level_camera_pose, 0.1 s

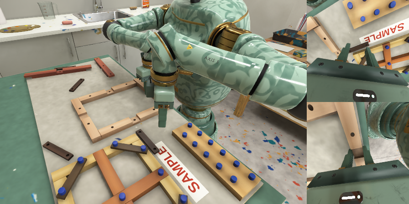R -6 425 647, 1 100 0, 82 0 57, 29. L 30 344 389, 0 100 0, -2 0 -100, 46. Base. Camera 454, 1 60 80, 100 -1 0
R498606412501600500582500557029 L507586347500600500498500400046 B500500500

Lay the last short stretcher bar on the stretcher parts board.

R498607412501600500582500557000
